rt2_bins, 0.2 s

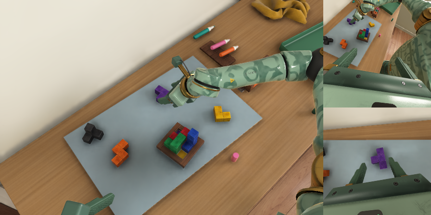R 548 -387 70, 61 -5 -79, -7 -100 1, 65. L 357 20 347, -12 -73 -67, -99 7 11, 110. Base. Camera 266 57 848, 30 -42 -86, -83 -55 -2

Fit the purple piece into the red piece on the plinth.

0 131 126 126 129 122 128 105 128 128 128 128 128 128 0 128 128 128
